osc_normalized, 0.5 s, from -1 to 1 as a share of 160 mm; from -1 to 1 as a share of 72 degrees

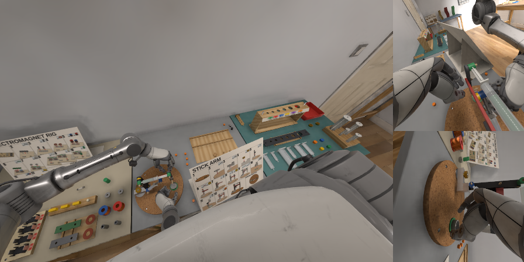R 346 30 43, 50 -48 -72, 73 69 5, 33, tips 13 17 134, 16 85 135, 7 47 80, -11 43 71. L 425 7 161, -31 4 -95, 14 99 0, 11, tips 16 -37 134, 24 -64 136, 7 -64 135, -11 -65 131. Base. Head -24 52. Camera 123 -30 827, 56 -25 -79, -41 -91 0

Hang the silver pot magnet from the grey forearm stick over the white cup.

[-0.091, 0.085, 0.044, 0.000, 0.000, 0.000, 0.37, 0.000, 0.000, 0.000, 0.000, 0.000, 0.000, 0.000, 0.000, 0.000, 0.000, 0.000, 0.000, 0.001, 0.001, -0.001, 0.000, 0.000, 0.000, 0.80, 0.000, 0.000, 0.000, 0.000, 0.000, 0.000, 0.000, 0.000, 0.000, 0.000, 0.000, 0.000, 0.000, 0.000, 0.000, 0.000, 0.000]
